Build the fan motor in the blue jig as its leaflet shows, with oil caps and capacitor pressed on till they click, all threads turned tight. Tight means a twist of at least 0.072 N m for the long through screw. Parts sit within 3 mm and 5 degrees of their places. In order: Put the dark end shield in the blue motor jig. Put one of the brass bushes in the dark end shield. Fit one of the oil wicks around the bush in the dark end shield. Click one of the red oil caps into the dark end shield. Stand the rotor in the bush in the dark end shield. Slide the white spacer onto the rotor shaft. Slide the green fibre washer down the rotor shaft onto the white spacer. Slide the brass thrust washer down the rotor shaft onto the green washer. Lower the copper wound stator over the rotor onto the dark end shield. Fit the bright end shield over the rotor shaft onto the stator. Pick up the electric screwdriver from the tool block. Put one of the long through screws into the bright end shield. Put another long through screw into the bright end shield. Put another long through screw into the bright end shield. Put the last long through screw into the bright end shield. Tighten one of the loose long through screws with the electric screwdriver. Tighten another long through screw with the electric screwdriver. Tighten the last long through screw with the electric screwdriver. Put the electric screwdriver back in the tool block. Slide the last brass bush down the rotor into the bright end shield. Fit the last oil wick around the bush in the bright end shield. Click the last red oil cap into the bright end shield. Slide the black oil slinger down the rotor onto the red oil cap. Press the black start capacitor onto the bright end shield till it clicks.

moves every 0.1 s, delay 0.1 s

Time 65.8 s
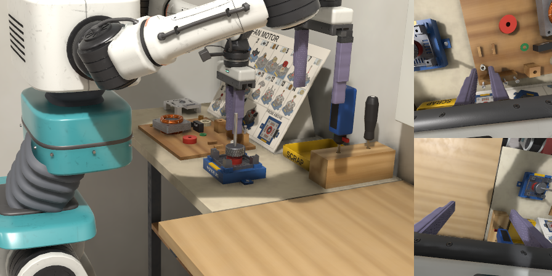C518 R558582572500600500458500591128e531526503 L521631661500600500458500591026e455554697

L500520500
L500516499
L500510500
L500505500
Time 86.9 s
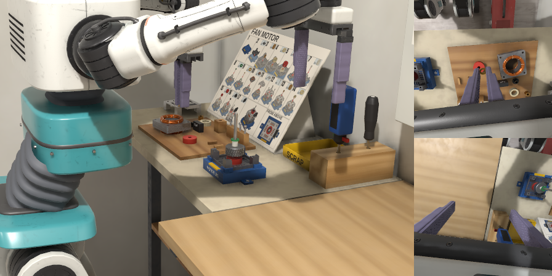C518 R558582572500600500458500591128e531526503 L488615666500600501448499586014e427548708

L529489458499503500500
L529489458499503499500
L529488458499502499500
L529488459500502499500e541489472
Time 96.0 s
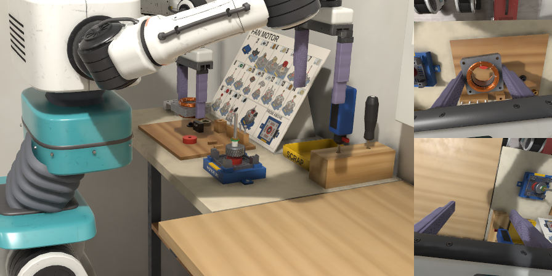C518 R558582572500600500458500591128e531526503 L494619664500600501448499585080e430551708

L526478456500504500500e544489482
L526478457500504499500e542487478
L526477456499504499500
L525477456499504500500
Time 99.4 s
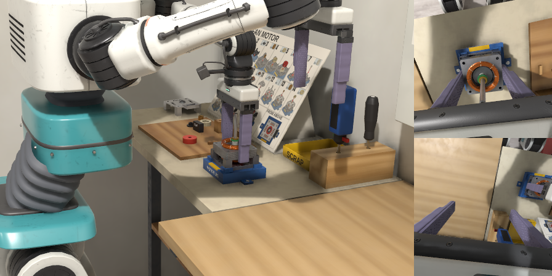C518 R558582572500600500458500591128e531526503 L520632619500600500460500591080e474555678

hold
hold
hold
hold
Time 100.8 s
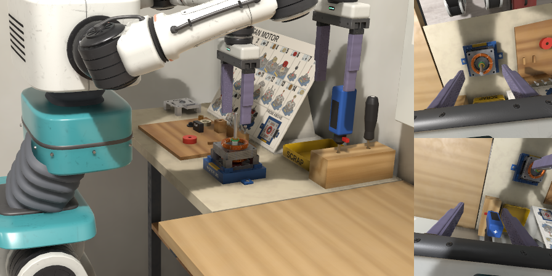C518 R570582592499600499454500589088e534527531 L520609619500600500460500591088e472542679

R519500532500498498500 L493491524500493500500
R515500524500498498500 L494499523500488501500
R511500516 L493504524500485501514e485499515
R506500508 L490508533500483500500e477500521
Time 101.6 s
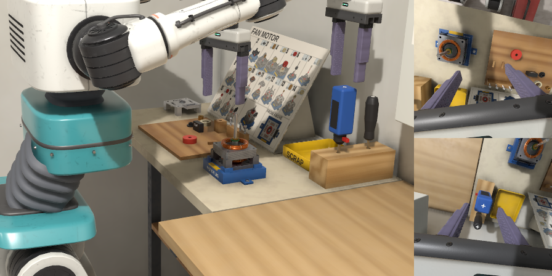C518 R580582610500600500450500587066e526533562 L512605647501600499428501570102e454542696

L487511547501482500500
L487511546500482500500
L487511546500482500500
L487511546501483501500
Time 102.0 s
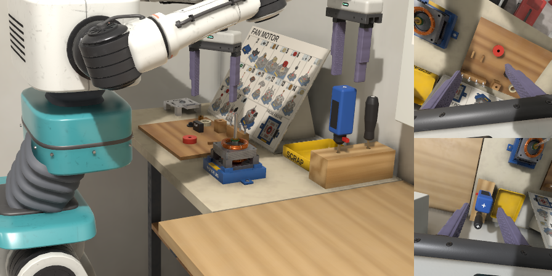C518 R580581610500600500450500587066e526532562 L506610668500600499412501548102e440546704

L487510546501483501500e474503508
L487510546500482500500e473503507
L487510546500482499500e477503505
R499500500 L486511547501482500500
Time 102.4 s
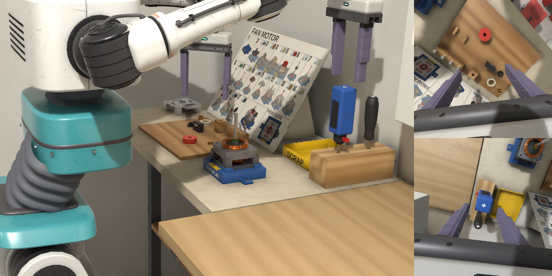C518 R581581610500600500450500587066e526532561 L501614686500600500403500526102e428548708

L487510547501483500500
L487511546501483500500
L487511546501482500500
L487511546500482500500
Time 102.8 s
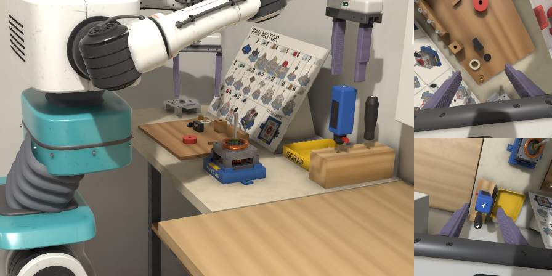C518 R580581610500600500450500587066e526532561 L496619706500600500400500499102e420551710

L488511546500482500500
L487511546501482500500
L487510546501483500500
L487510545501483500500
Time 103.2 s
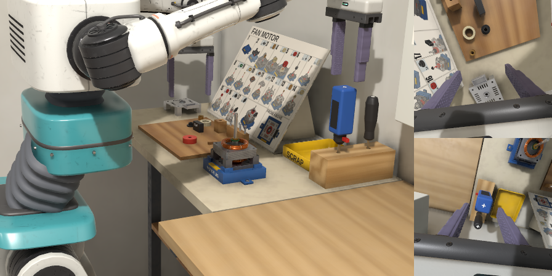C518 R580581610500600500450500587066e526532561 L489625729500600499405500468102e417553710

L489510541501484500500
L491507532501488500500
L494505522501492500500
L498502510
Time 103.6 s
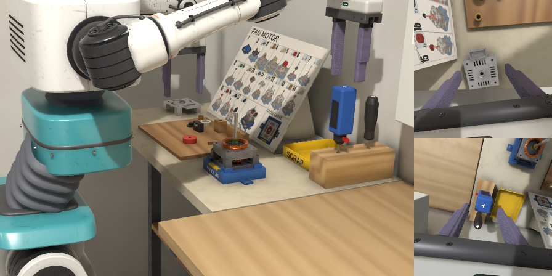C518 R580581610500600500450500587066e526532561 L484628746500600499415500448102e419555710

hold
hold
L500500500
R500501500 L500502501
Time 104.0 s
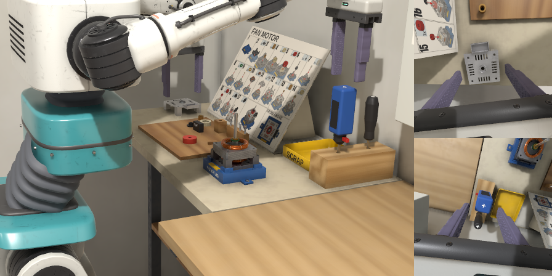C518 R580581610500600500450500587066e526532561 L484629750500600500417500444102e420555710

R499504500500503500500 L500507501500501500500
R498510500500506500500 L500513500500502500500e504501500
R498522500500506500500 L500518500500502500500
R498534499500505500500 L501519500
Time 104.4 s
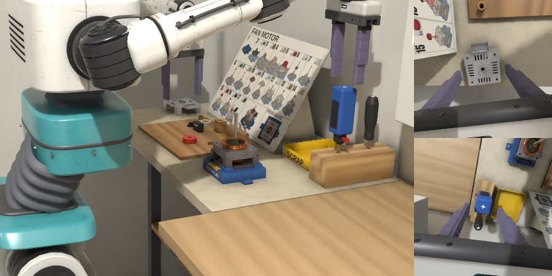C518 R580583610500600500454500589066e528532558 L483632750500600500416500445102e421556710

R499541499 L500516500
R500542500 L500509500
R500539500 L500503500
R500533500 L500501500
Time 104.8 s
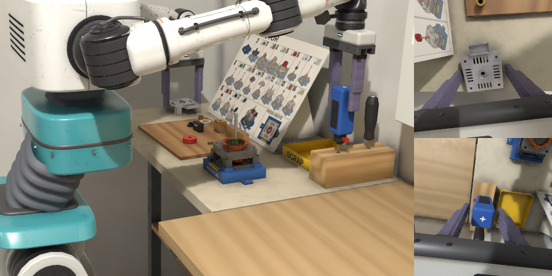C518 R579600609500600499458501591066e533539551 L484639750500600500416500446102e422558709

R500523501
R500514500
R500506500
R500502500
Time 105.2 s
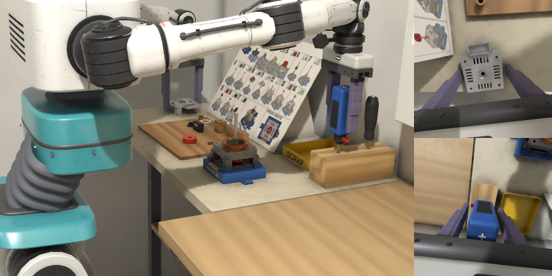C518 R579611610500600500458500591066e534544549 L484639750500600500416500446102e422558709

hold
R500500500500501500462 L500500500500500500460
L500500500500500500460
L500500500500500500460
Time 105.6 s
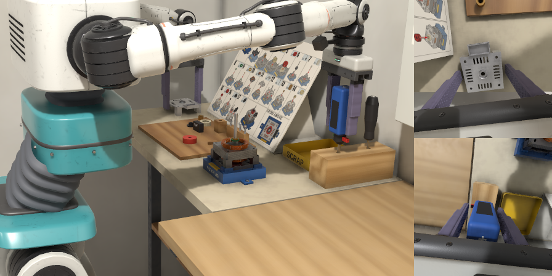C518 R579612609500600500459500591064e534544549 L484639750500600500416500446102e422558709

L500500500500500500460
L500500500500500500490
L500500500500500500490
L500500500500500500490
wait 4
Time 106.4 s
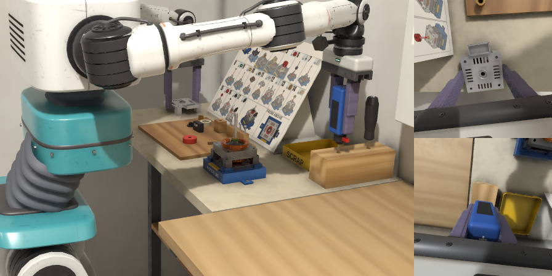C518 R579612610500600500459500591042e534544549 L484639750500600500416500446086e422558709

R500490500 L501492496
R500479500 L503484489
R500464500 L507481475500501500500
R500454499 L511483461500502500500
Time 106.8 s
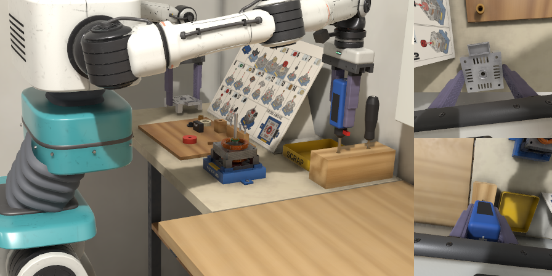C518 R579606610500600500459500591042e534542550 L485635746500600500416500446086e420556710

R498449498 L513484454
R496451494 L513484453499501500500
R491461481e501475477 L513484452499502500500
R485474468e508477452 L514485451499502500500
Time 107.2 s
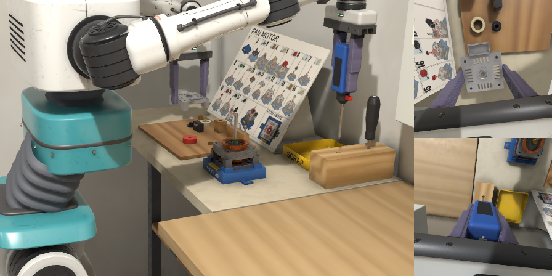C518 R579587608500600500459500591042e531533552 L489629729500600501415501448086e417554710

R481489458e510485439 L514485451
R478499455e506493436 L514485452499502500500
R477504454e503499441 L513485452
R477505455e499502446 L513484452499502500500
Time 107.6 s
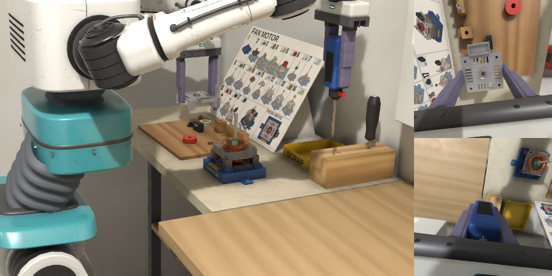C518 R570581589501600500459500591042e534526527 L496622705500600500413500451086e420552710

R478505455e495503448 L513485452e521490496
R478505454e492505450 L514485453500501500500
R478505455e489506452 L514485453500502500500
R479505458e488508458 L513485452
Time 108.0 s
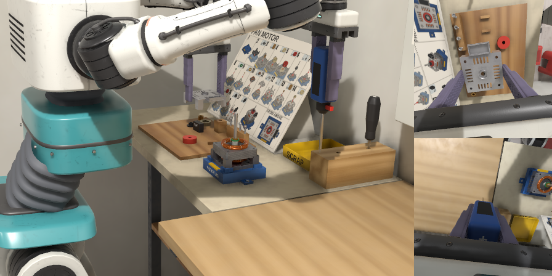C518 R560583570501600500459500591042e532527503 L502615684500600501412500452086e429548708

R483503467e489508467 L513485452499502500500
R488502477e492507478 L513485453
R494501488e495503488 L514485453499501500500
Re498500496 L514485453500502500500
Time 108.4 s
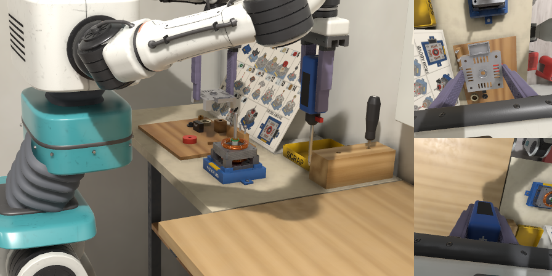C518 R554585557501600500459500591042e527530488 L507608663500600500411500454086e442544703

L513485453
L513485453499501499500
L514485452499502499500
R499499500 L514485452
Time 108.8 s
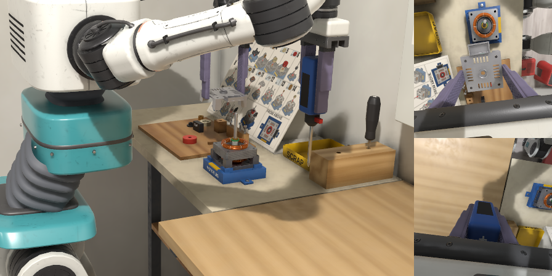C518 R554585557500600500459500591042e527530488 L513602642500600500410500457086e456539694

L513486453500502500500
L512487457
L509497469
L505507482499501499500
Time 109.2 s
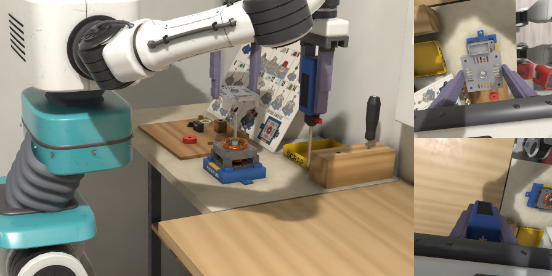C518 R553585557500600500459500591042e527530488 L519596622500600501409500459086e470535680

L502507492
L500502498
hold
hold
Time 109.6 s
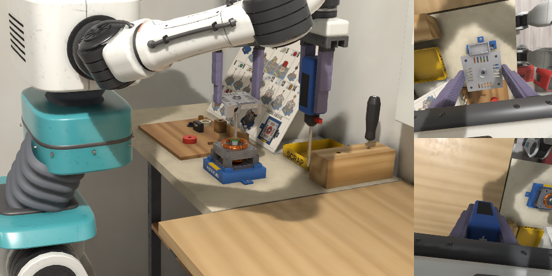C518 R553585557500600500459500591042e527530488 L520599619500600500409500459086e472536677

hold
R500499500 L500507500497500499500e497502505
L500515499495500498500
L499517500495500498500
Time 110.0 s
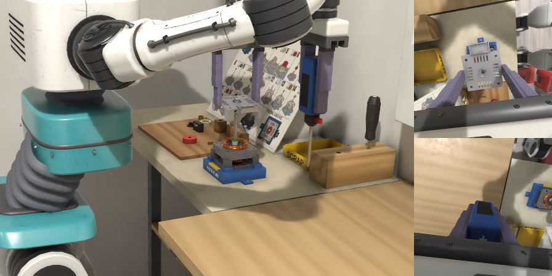C518 R553585557500600500459500591042e527530488 L520600619501600498409500459086e472536678

L499514500496500499500
L500512500
L500513499
L499519500
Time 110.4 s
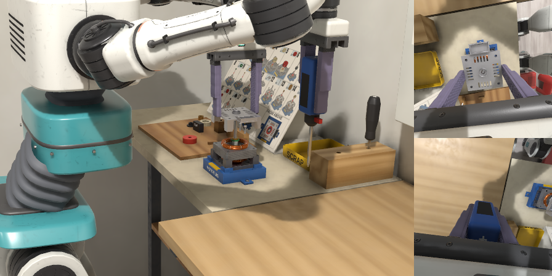C518 R553585557500600500459500591042e527530488 L520607619503600493409499459086e470541682

L499525500
L500525500
L500519500
L500514500
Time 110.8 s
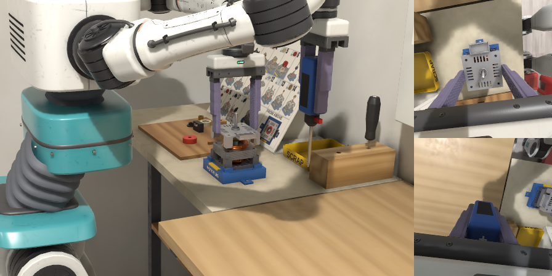C518 R553585557500600500459500591042e527530488 L520618618502600493409499459086e471546682

L500509500
L500505500
hold
L499502500500500500500
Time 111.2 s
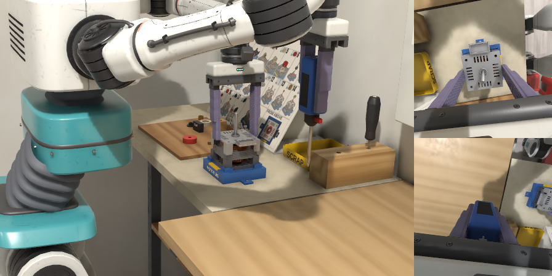C518 R553585557500600500459500591042e527530488 L520620618503600493409500459086e471548682

hold
hold
L499502500500500500510
L499502500500500500508
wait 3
